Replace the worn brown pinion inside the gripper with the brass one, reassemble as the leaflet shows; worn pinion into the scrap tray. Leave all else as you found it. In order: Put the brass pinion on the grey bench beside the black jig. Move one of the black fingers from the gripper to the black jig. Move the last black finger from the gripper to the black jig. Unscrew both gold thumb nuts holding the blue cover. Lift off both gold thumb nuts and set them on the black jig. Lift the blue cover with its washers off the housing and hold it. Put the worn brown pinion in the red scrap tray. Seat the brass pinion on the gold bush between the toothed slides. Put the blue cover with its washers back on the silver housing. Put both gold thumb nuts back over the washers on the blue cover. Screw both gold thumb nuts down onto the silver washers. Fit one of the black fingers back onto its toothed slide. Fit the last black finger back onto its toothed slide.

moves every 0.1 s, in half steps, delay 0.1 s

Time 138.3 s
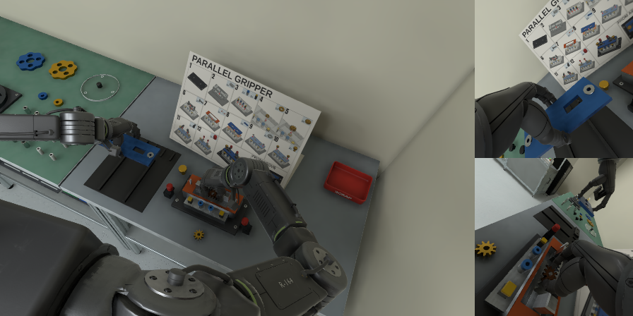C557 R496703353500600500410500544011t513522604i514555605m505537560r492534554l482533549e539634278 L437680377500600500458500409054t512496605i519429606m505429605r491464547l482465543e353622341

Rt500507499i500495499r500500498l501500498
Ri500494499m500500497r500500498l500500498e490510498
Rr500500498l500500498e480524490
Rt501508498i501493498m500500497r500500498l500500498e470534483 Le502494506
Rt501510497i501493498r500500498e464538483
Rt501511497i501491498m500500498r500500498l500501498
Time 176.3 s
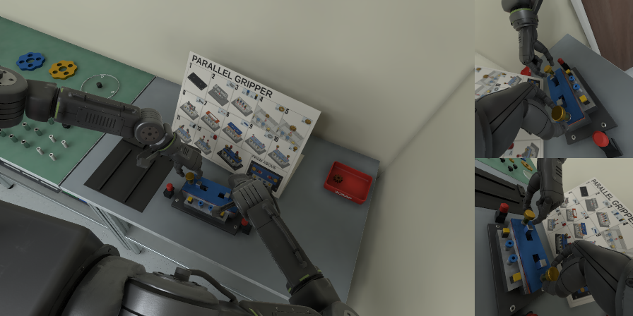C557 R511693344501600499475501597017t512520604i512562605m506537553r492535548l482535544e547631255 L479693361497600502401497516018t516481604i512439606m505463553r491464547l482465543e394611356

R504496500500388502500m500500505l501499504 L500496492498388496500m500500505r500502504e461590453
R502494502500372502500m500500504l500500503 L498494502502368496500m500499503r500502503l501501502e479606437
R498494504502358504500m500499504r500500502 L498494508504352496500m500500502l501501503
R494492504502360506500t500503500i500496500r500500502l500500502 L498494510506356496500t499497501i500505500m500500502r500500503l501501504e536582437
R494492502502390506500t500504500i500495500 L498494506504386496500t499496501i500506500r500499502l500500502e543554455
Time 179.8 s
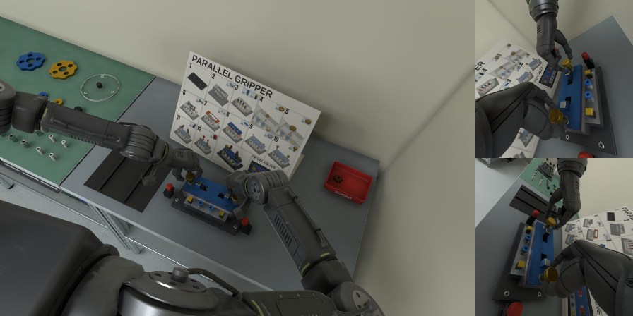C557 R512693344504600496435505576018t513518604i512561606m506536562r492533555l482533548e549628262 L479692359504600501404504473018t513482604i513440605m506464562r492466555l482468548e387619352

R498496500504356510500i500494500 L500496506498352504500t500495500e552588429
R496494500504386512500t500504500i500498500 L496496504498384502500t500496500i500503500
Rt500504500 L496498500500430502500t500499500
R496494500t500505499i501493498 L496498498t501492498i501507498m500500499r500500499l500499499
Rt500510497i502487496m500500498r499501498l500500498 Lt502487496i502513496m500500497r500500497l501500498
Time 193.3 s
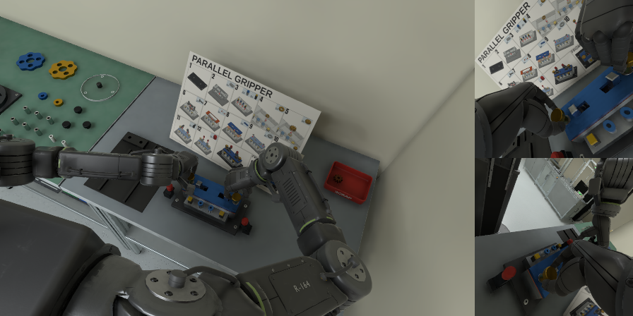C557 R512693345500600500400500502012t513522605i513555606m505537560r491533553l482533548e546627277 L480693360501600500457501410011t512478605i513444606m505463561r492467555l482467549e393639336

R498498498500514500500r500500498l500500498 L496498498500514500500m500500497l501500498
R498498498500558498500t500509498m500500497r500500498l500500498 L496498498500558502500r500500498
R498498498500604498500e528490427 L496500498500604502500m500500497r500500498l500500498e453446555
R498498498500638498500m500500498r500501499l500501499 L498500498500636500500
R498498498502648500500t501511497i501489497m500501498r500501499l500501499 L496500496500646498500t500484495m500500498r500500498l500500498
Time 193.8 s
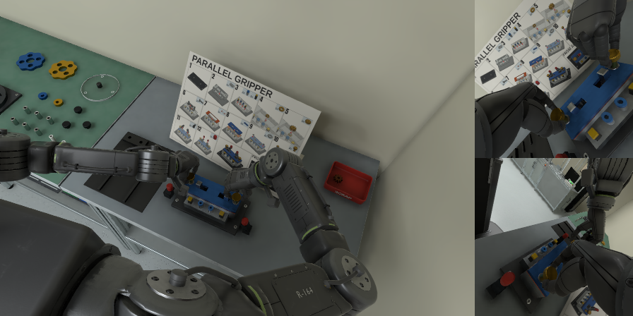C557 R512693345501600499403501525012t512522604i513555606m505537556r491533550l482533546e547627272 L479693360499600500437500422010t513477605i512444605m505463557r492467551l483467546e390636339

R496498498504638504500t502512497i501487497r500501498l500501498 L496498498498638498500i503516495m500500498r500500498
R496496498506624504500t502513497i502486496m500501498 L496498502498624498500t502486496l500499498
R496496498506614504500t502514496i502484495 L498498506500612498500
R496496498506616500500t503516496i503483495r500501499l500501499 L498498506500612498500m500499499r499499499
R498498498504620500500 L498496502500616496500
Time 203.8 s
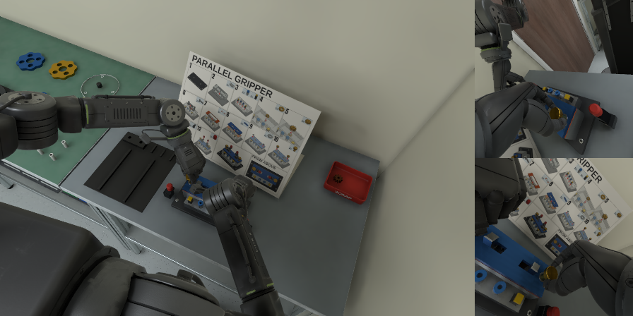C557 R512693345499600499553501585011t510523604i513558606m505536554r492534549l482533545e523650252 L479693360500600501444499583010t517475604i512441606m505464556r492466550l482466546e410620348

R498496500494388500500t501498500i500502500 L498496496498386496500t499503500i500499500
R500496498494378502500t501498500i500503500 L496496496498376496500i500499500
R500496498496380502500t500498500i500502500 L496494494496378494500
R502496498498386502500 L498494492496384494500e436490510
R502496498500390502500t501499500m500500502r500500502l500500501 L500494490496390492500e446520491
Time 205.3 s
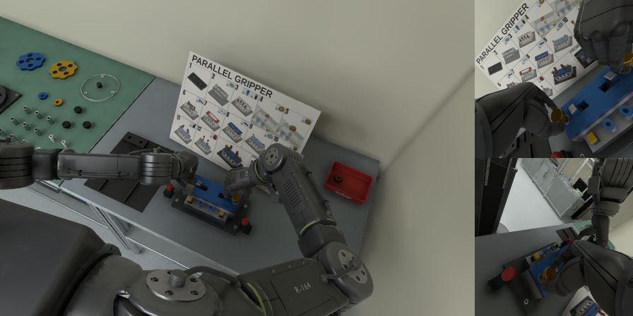C557 R512692344500600500400500503013t512520605i512556606m505536562r492533556l482533550e546627276 L479693360501600500456500410012t512477604i513443605m505464562r491466555l482467550e393640335

Rt501509498i501494499 Lt502491498i502512497m500500497r500500498l501499498
R496498498500500500500m500500497 Lt501496499i500506498m500500497r500500498
R496498498500512500500m500500497r500500498l500500498 L498498498500510500500r500500498l500500498
R496500498500554500500r500500498 L498500498500554500500m500500497r500500498l500500498
R498500498500600498500e528492431 L498500498500600500500i501506499r500500498e453450555
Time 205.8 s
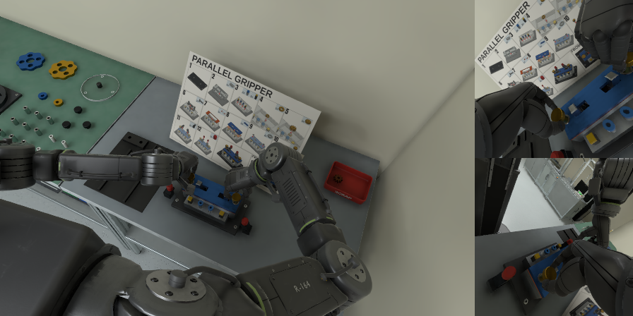C557 R512692345500600500400500503012t513522604i513556606m506536558r492533553l482533547e546627277 L480693360500600500457500410011t512477604i513443605m505463557r491466551l482466546e393640335

R498500498500634500500t501509498i500493498m500500498r500500498l500501498 L496500498500634500500t501494499r500499498
R498498498502646500500t502512497i501491497m500500498 L496498496500648500500t501492498i502508498m500499498l500499499
R496498498504642502500t502513497i501489497m500500497r500501498l500501498 L496498498500642498500t501491498i502511497r500499498l500499499
R496498498506630504500t502513497i502487497 L496498502498630498500t502491498i502514497l500499499
R494496498506622504500t502515496i502485496m500501498r500501498l500501499 L496496508500620498500t503490497i502515496m500500499l500499499
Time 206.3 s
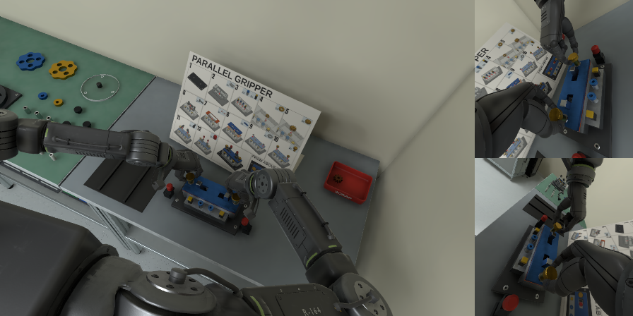C557 R512693345502600498439503579011t512523604i512556605m506536555r492534549l482534544e550627260 L479693359498600500402498478010t512475604i513442605m505463554r492465548l482466544e388623350

R496496500506624502500t503515496l500501499 L498496508500618498500t502490497r500499499
R496498500504628500500r499501499l500501499 L498496506498622496500l500500499
R498498500504638498500t505515496m500501499r499501499 L498496502496634496500t497490497
R500498500502648498500t504513496i502486496 L498496500496646496500i501512497
R500498498502618498500t502506499i501494499 L500494498496616494500t498496499i500506499
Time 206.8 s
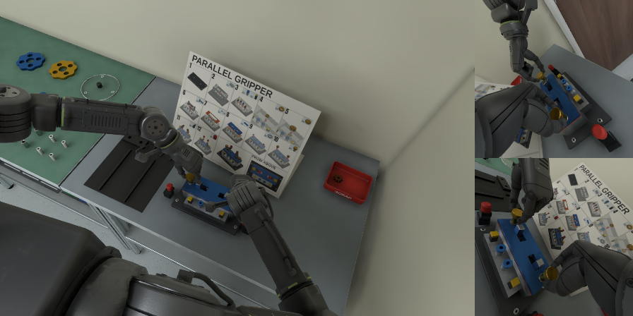C557 R512693344499600499509501600011t510523604i512556605m506538553r491535548l482535543e538640252 L479693360497600502413497550010t516475604i513443605m505463553r492464547l481465543e397620351

R498498498500568498500t499500500i500501500m500499501r501499500 L500494498496564496500t500501500i500501500
R498498498498492498500t500499500 L500496498496490496500t500502500i500499500e492498504
R498498498494426500500t500498500i500502500 L500498498498424498500t500502500i501499500
R498498498494388500500t501498500i500502500 L498498498498388498500t500502500i501499500
R498498498494376500500t500497500i500503500 L496496496498376496500t500501500e395488525
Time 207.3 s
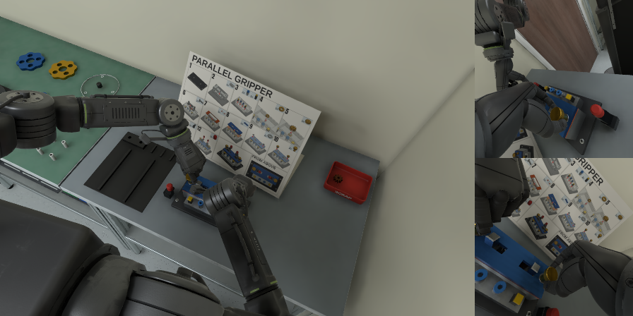C557 R512693345500600499542501591014t510521604i512558606m506537553r492534547l482535543e528647252 L479693361500600501434499575013t516477604i513440606m505463553r492464547l481465543e406620349

R500496498496378502500 L496496496498378494500
R502496498496384502500t501498500m500500503r500500502l500498502 L496496492496382494500e434492510
R504496498498386502500t502499500m500500505r499500505l500499502 L498496490496388492500e444526489
R504496498500384502500m500499506r499500504l500498505 L500494488496386492500i499501499
R502496498502372502500m500500505l500500503 L502492494500372494500
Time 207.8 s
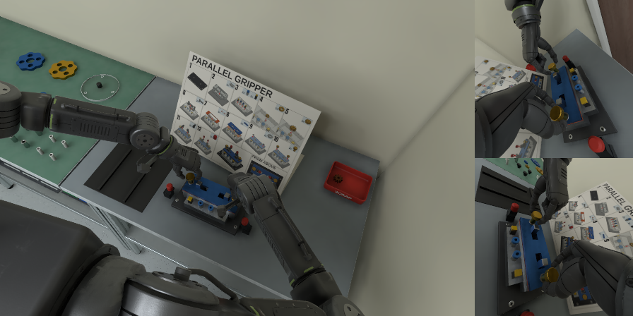C557 R511693344503600495463506593018t511518604i512561606m506537556r492534550l482534544e547631258 L479694360499600501400499504014t517478604i514439606m505463553r492464547l481465543e389619352

R502494500504360506500t501504500i500494500m500500504r500500504l501499504 L502492500502356496500t496499501i499504500m500501509r500502508l501502507
R500494500504350510500t501505500i501493500 L500494506502344498500t496498500i499499500e534600413
R496496498504360512500i501491499 L498494506502356498500t497497500
Rt500504500i501490499l500500501 Lt499498500
R492500490502470506500t500504500i501491499 L496494498504468500500t500495499i501506499
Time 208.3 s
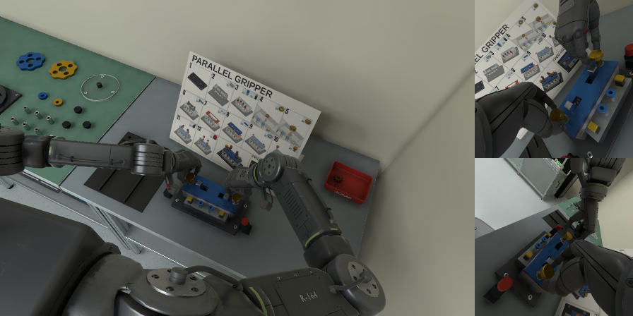C557 R513692346503600500404503527013t513522604i512560606m506536562r492534555l482533550e548626273 L480693360500600499436499423014t513478605i512439605m505464561r492466555l482467549e389637339

R496496494500546502500t500504499i501495499 L498496496504544502500t501489497i501512498m500500498r500500498l500500498
R498498498500602500500t502510497i502490497m500500498r500500498l500500499 L498500498502602502500t502484495i502516496m500500497e461446555
R498500498500636500500t503516495i502485495m500500497l501500498 L498500498500636502500r500500497l501500498
R498498498502646502500t504516496r500500497e512504412 L496500496498648500500i502513497m500500497l501499498
R496496498504640504500t504515496i502485495m500500497l501500498 L496498498498640498500r500500498
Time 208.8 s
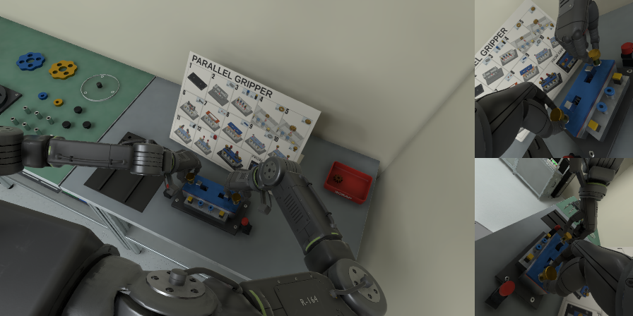C557 R512693345503600499418503557011t511523604i512556605m506537560r492534554l482533549e550626264 L479693360498600500414499449010t512476604i512443605m505464559r492466552l482467548e387629345

R494496496506630504500r500500498l500500498 L496498502500628498500t502488497m500500497r500500498l500500498
R494496498506626502500t504514496m500500497r500500498l500500498 L498496508500618496500t504489497i503515496r500500498l500500498
R494496498506626502500r500500498l500500498 L498494508500620496500
R496496500504632500500 L500494504498628496500t500488497m500500498r500500498l500500498
R498496500504642498500t506514496m500500498r500500498l500501498 L498496500496640496500
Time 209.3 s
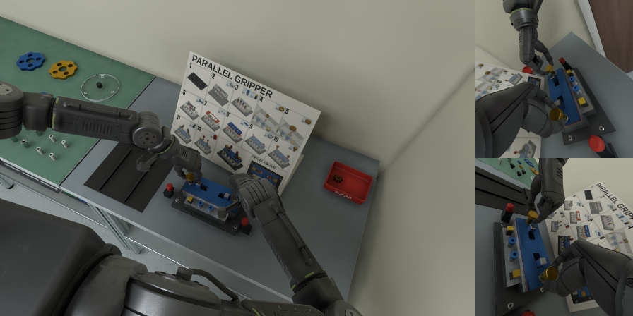C557 R512693344500600499482501598010t510523604i512556605m506537556r492534551l482533546e544634254 L479693360497600501403497525009t515475604i513442605m505464556r492466550l482466545e392618352

R498496500502640498500t505510498i502489497l500500499 L500496498496636496500t498492498i501510497l500500499
R498496498t501503499i500497499m499500500r500500501l500500501 L500496496496594496500t499498499i500503499m500500501r500500501l500500501
R498496498502540498500t499500500i500501500m500500501 L500496494496534498500t500501500i499500500
R496496500498464500500t499499500i500501500r500500501 L498496496496460498500t500502500i500499500e460502511
R496496500494408500500t500498500i500502500 L498498496498406498500t499502500i500498500
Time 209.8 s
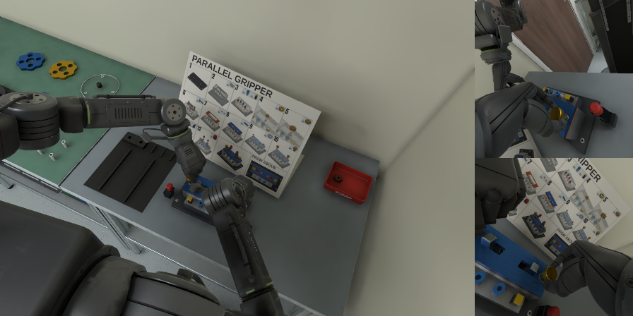C557 R512693345499600499553501585012t510522604i512558605m505537555r492534550l482533546e524649252 L479693361500600501445500583011t516476604i513441605m505464555r492466549l482467544e410620348

R498496500494382502500t501498500i500502500 L496498496498382498500
R500496498494378502500t501497500i500503500 L496496496498376496500e401482526
R502496498496382502500t500498500i500502500 L496496494496380494500e423482520
R502496498498386502500t500499500m500500502r500500501l500500501 L498494490496384492500e438504503
R504496498500388502500t501499500m500500504r500500502 L498494488496388492500
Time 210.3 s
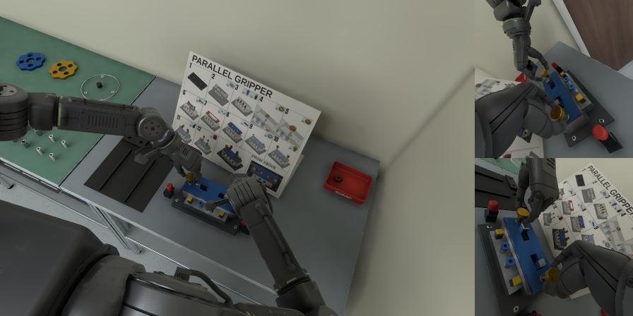C557 R511693345502600495486505599017t510519604i512561606m506537556r492534551l482533546e542637255 L479693361499600502404498528014t515478604i513439605m505464555r492466550l482466545e393618352

R504494498502380504500t502499500m499500505l500500502 L502494490498382494500i500501500
R502494498504368504500t502500501i500498500m499500505r500500504l500500503 L502494498500366496500t497501500i499500500m500500503r500500503l500500502
R500494500504354508500t501504500i500494500 L502494504502352498500t497497500i499504500m500500507r500500506l500501505
R498496500504348510500t501505500i501493500 L500494508502342498500e546596413
R494498496502372512500t500505500 L496494506504368500500i500505500e556568431
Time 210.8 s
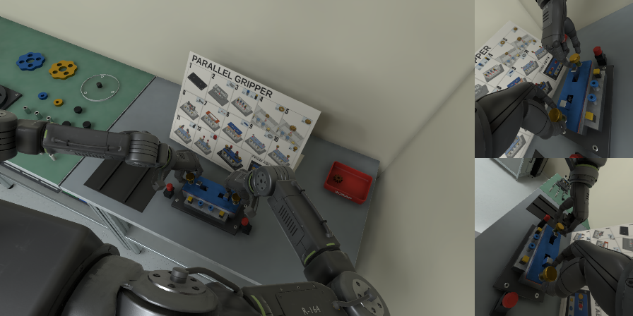C557 R513693345505600498417506556018t512519605i511563606m505536562r492534555l482533549e549626266 L480693359500600499414499448013t513478604i512440605m505464559r492466553l482467547e386631344

R492500492502416510500t500504500i501491499 L494494502504414500500t500502500i500505500
Rt500499500i501492500 L494496496504456500500i501505500
Rt501504499i501495499 L496498496t502495499i501503499
Rt502511497i502491497m500500498r500500498l501500499 Lt502489498i502509497m500500498r500500498l501499499
Ri501492497m500500497l501500498 Lt501485496i502515495m500500497l501500498
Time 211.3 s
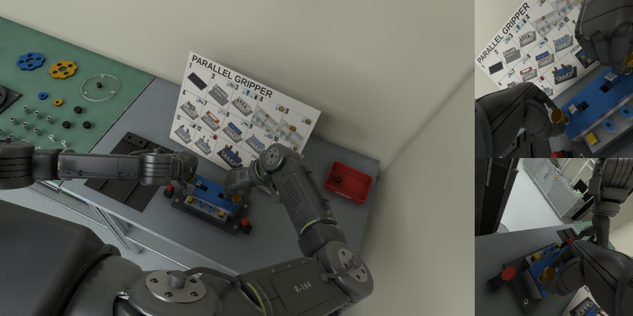C557 R512693345500600501400500502013t512520605i512556606m505536562r492534555l482533550e546627277 L480693360501600500457501410013t512479604i513443606m506464562r492466556l482467550e393640335

Rt501509498i501494498r500500497 Lr500500497l501500498
R498498496500530498500t500508498m500500497l500500498 L498498498500532502500t500493498i501508498m500500497l500500498
R498498498500578498500r500500498l500500498 L498500498500580502500t500495499i501507499m500500497r500500498l500500498
R498498496500620498500m500500497r500500498 L496500498500622500500r500500498l500500498e448436567
R496498498500644500500t502509498i501491498r500500498l500500498 L496500496500644500500t501493499m500500497r500500498l500500498
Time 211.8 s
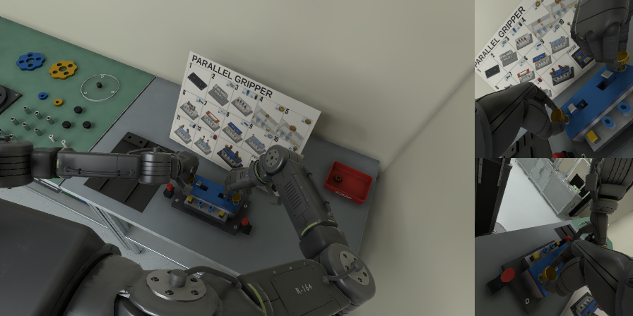C557 R512693345501600500401501515012t512522604i513556605m505537558r492534552l482533547e547627274 L480693360499600500446500416011t512477604i513443605m506464558r492466552l482467547e391639336

R496496498502646502500t503511497i501489497m500500497r500500498 L494500498500644498500t501491498i501510497r500500498
R496496498504636504500t503512497i501487496r500500498l500501498e492522424 L494498500498634498500t501491498i502513497m500500498r500500498l500499498
R494496498506626504500t503514497i501485496m500500498 L494496506498622498500t501490497i502515495m500499498r500499498
R494496498506622502500t503515496i502484495m500501498r500501498 L496496508500618498500t502488497i503516495
R496496498506624500500l500501499 L498494508500620496500r500499499l500499499
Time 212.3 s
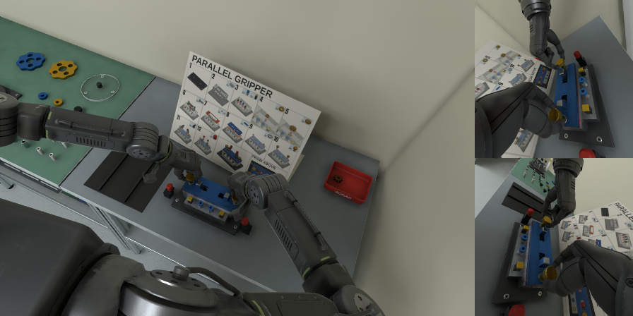C557 R512693345501600498453502588011t511523604i512556605m505537555r492534549l482534544e549629258 L479694359498600500400498494010t512476604i512443605m506463554r492466549l482466544e389621351

R496496500504632498500 L498494504498628496500r499499499
R498496500504644498500t505514496r499501499 L498496502496642496500t498488497i502515496
R498496500502638498500t503509498i501489498 L498494500496636496500t498492498i501510498r500500499
R498496498t501502500i500498500r500500501 L500494498t499499500i500503500r501500500
R498496498500532498500t500499500i500501500r501499501 L500494496496530496500t500501500i500500499
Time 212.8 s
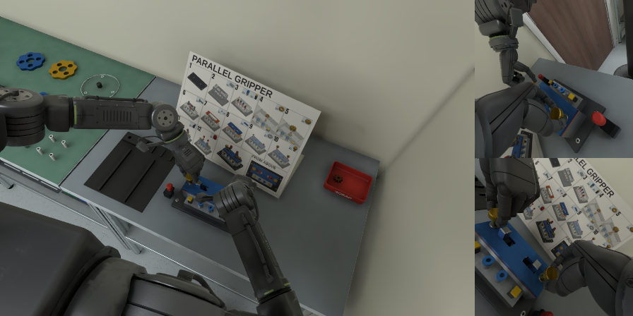C557 R512693345499600499537501593011t511523604i512556605m505538553r491535547l482535543e529647252 L479693360498600502431498573010t516475604i513442605m506463553r491465548l482465543e405620349

R498498498496456500500t500499500i500501500 L500496498496456496500t500502500i500500499r500500501e452504513
R498498498494404500500t500498500i500502500 L498498498498402498500t499502500i500499500
R498496498494380500500t500498500i500502500 L496498496498380496500t499502500i500499500
R500496498494378500500t500497500i500503500 L496496496498376496500i500499500
R500496498496382502500m500500501l500499501 L496496494496380494500
